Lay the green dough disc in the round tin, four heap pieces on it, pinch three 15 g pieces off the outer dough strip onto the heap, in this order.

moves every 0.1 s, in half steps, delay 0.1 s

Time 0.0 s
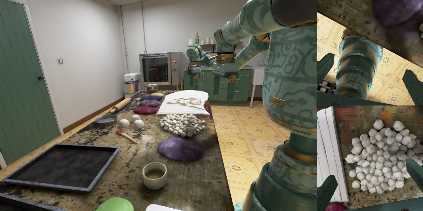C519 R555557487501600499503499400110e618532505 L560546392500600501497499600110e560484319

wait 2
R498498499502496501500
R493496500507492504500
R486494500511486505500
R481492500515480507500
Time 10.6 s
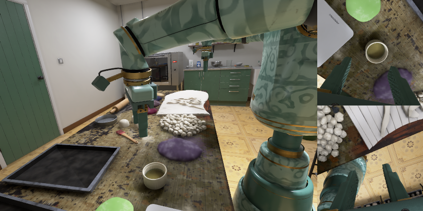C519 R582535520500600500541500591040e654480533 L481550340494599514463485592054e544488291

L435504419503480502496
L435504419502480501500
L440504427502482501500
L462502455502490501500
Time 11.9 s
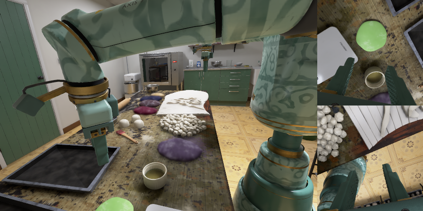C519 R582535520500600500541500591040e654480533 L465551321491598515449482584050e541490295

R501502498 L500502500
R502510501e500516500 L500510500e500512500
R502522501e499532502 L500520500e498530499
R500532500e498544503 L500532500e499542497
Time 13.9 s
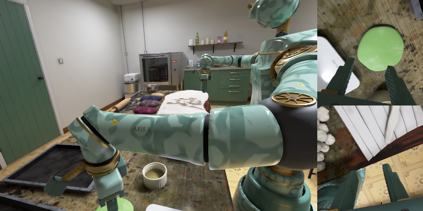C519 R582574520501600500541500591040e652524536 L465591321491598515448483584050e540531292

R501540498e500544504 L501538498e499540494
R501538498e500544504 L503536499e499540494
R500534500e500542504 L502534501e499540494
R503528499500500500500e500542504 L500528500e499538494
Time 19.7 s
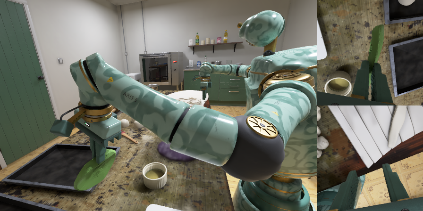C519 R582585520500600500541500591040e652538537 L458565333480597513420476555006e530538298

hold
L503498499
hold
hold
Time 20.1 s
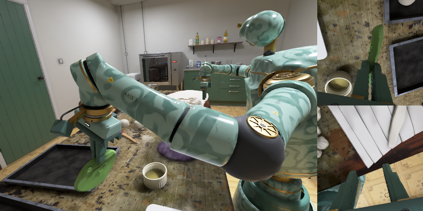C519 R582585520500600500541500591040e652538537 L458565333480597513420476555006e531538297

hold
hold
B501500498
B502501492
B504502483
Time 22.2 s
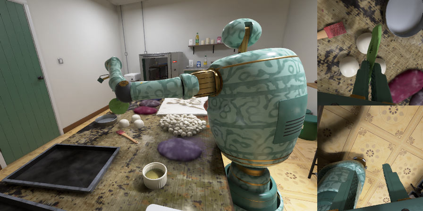C519 R657585535500600499593500536040e719538498 L437565489496597523482477596006e464538412

B512504453
B510504461
B508503471
B505502480
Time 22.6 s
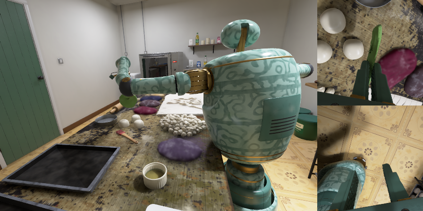C519 R669585532500600499597500524040e726538487 L445565513498597524494476597006e462538434

hold
hold
hold
hold
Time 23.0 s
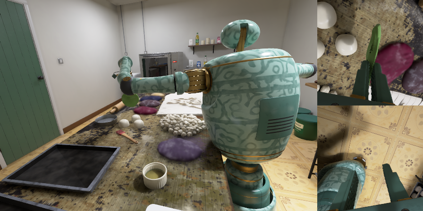C519 R670585531500600500597500523040e727538486 L446565515499597524495476597006e462538436

hold
hold
hold
hold
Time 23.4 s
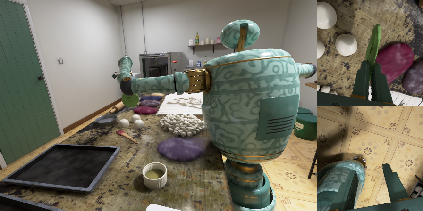C519 R670585531500600499597500523040e727538486 L446565515499597524495476597006e462538436

L497498498502498501500
L474500496505486503500
L449502494508474505500
L438502494512470507500
L438502494512468507500
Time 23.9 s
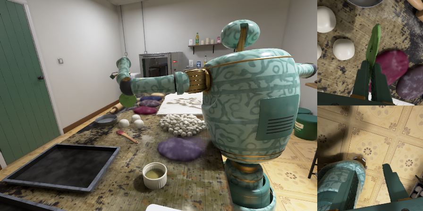C519 R670585531500600499597500523040e727538486 L439565515493596527483472595006e462538434

L438502494512468507500
L438502494512468507500
L436502493512468507500
L437500491511468509500
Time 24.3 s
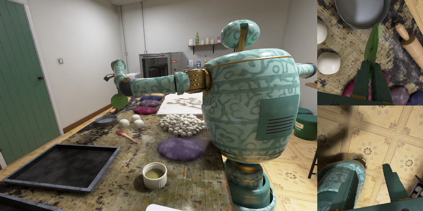C519 R670585531500600499597500523040e727538486 L425566514482593532463464585006e462538432

L439500492512468510500
L438502494512468510500
L439502492512468507500
L439500492512468507500
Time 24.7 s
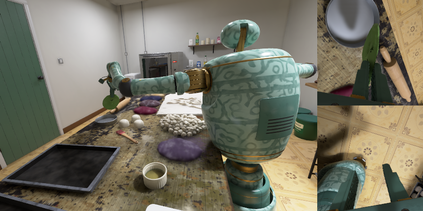C519 R670585531500600499597500523040e727538486 L411567512469589533446455571006e462539433

L437500491514468509500
L437500491512468510500
L439502492511468509500
L443502493509468508500
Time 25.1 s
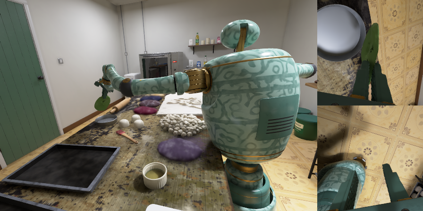C519 R670585531500600500597500523040e727538486 L397568510457584531433446552006e463540437

L465500495507480507500
L488496497
L498496499
hold
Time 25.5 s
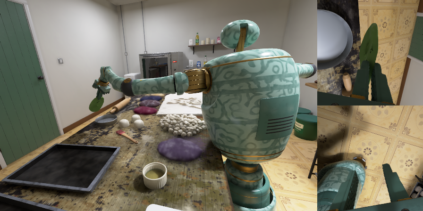C519 R670585531500600499597500523040e727538486 L390568509450582529429442541006e463540438

hold
hold
hold
hold
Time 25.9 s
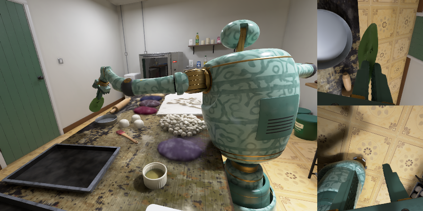C519 R670585531500600499597500523040e727538486 L390568509450582529430442541006e463540439

L514520497498500496500
L528540494495500492500
L529548492495500492500
L523550493497500493500
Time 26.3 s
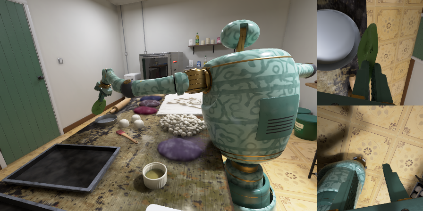C519 R670585531500600499597500523040e727538486 L395576509454584527427446543006e463542436

L517552496499500494500
L512552496
L513552491499500497500
L515548488496500495500
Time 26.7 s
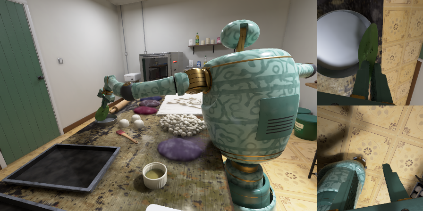C519 R670585531500600499597500523040e727538486 L398588508456586526426449543006e463545433

L520546487494500491500
L523548486493500489500
L524548484494500487500
L524548484492500486500
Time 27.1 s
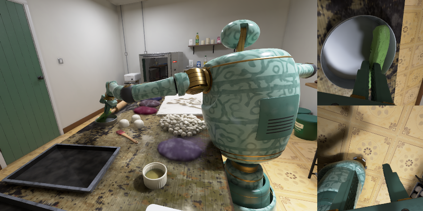C519 R670585531500600499597500523040e727538486 L403599505463590522422457545006e463547432

L523544486492500486500e501504506
L519542488493500489500
L517538487493500489500
L517538487493500489514
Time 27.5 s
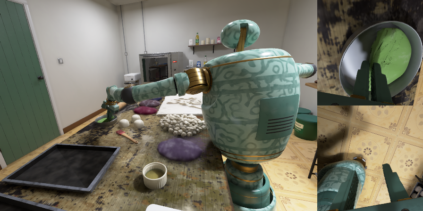C519 R670585531500600499597500523040e727538486 L407608502471594517419467548006e463549433

L511524493495500492500
hold
L501500498500500500497
hold
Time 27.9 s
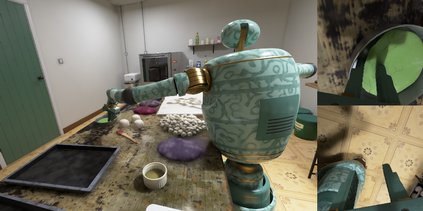C519 R670585531500600499597500523040e727538486 L409611501474595515418470548018e464550433

hold
hold
hold
L504468498
L510434495
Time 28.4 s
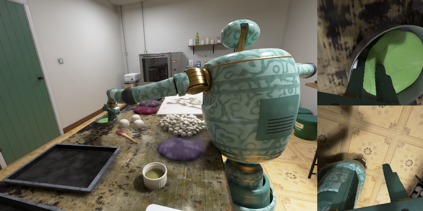C519 R670585531500600499597500523040e727538486 L409609501474595515418470548017e463549432

L525414487500500500503
L539414480
L549434479498506499500
L556460483497516498500
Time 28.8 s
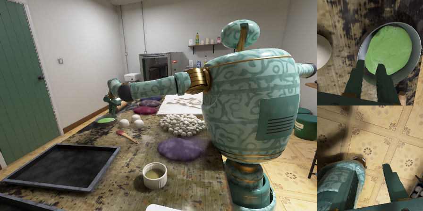C519 R670585531500600499597500523040e727538486 L417592498474595515419470550020e461541423

L561482486495524497500
L564494488493532496504
L569498489490536496500
L572500486490536496500
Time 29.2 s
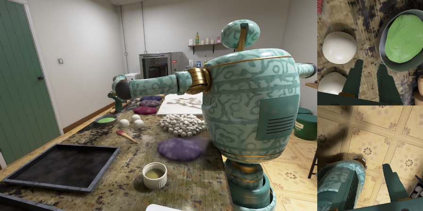C519 R670585531500600499597500523040e727538486 L431590495479597516432474568024e461537416

L574502487493536496500
L574502487493536496505
L574502487490536496500
L574502487490536496500
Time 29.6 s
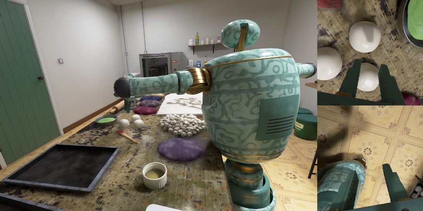C519 R670585531500600499597500523040e727538486 L447591492485598515452480585029e462534412

L574502487493536496500
L575502486493536496504
L575502486492536497500
L574502487492536497500
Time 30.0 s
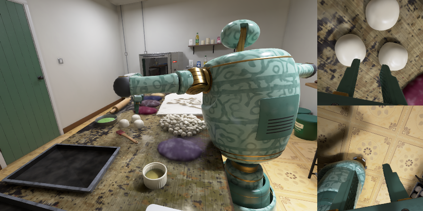C519 R670585531500600499597500523040e727538486 L465591489490599513480486597033e462533410

L574502487490536496500
L572500486490536496504
L572500486492536497500
L575502486493536496500
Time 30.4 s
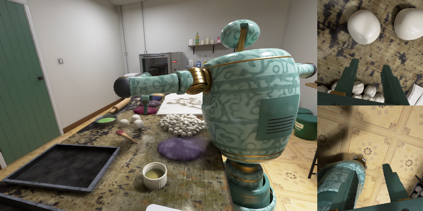C519 R670585531500600499597500523040e727538486 L479592487494599509504491600037e462535412

L574502487493534496500
L572502486492534497504
L571502488492534497500
L571502488492534497500
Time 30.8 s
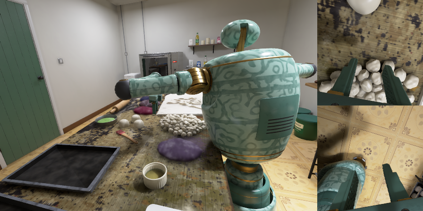C519 R670585531500600499597500523040e727538486 L495592484498600505530496595041e461539417

L572502486492536497500e502522546
L567502488492532497500
L542500493495520497500
L514500497498506499503
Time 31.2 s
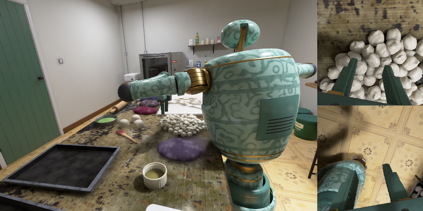C519 R670585531500600499597500523040e727538486 L508593481500600500550500586041e462543426

hold
hold
hold
hold
L504526500
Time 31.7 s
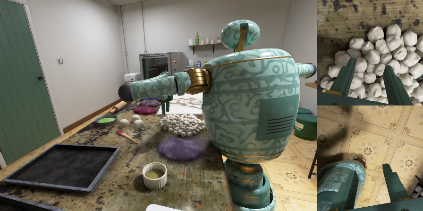C519 R670585531500600499597500523040e727538486 L509593481500600500550500586044e462544426

L511554502
L511556502
L506546501
L503540499
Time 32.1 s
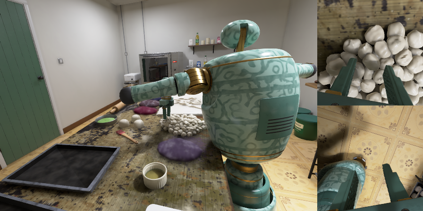C519 R670585531500600499597500523040e727538486 L510604482500600500550500586044e463549427

L501534498
L501520498
L501508498
hold
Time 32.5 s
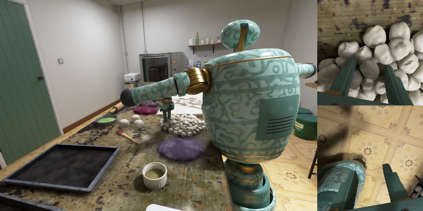C519 R670585531500600500597500523040e727538486 L511609482500600500550500586044e463550427

L499502497500502500471
hold
hold
hold
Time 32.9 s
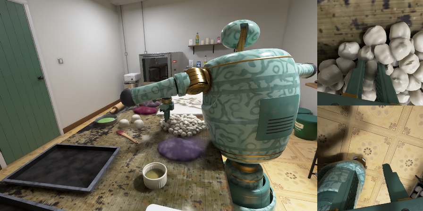C519 R670585531500600499597500523040e727538486 L510609482499600501551500586018e463550427

L500498500
L500480500498500499496
L501460498
L501450498
L500448500
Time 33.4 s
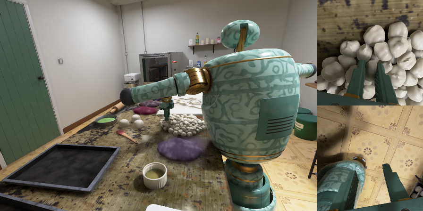C519 R670585531500600499597500523040e727538486 L510603482500600500551500586016e462547427

L499448502
L500452500500500500496
L500470500500500500509
hold
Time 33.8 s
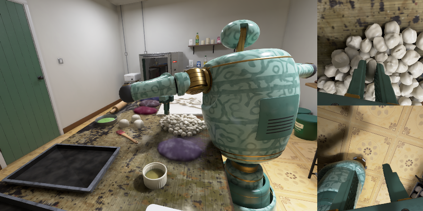C519 R670585531500600499597500523040e727538486 L510592482500600500551500586014e462544428

hold
hold
L454498509503500507500
L406498519507500511500
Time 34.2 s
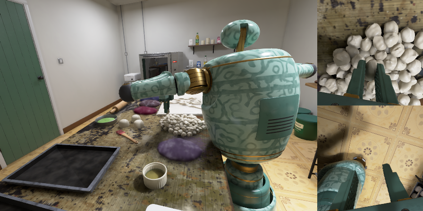C519 R670585531500600499597500523040e727538486 L506592483498600501551500586016e462543426

L387498521509500513500
L386498523508500514500
L388498524507500516500
L389498522508500514500
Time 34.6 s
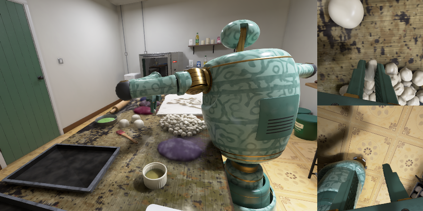C519 R670585531500600499597500523040e727538486 L482592488488599507551500586016e461538417

L389498522509500515500
L388496524509500515500
L388496524509500515500
L389498522509500515500
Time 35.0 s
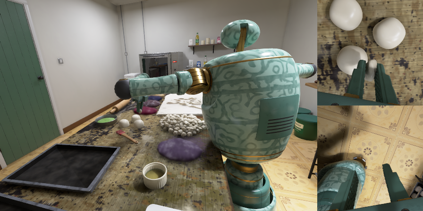C519 R670585531500600499597500523040e727538486 L458591494478597513551500586016e462537414

L386498523509500515500
L388496524509500515500
L391496524509500515500
L391496524509500515500
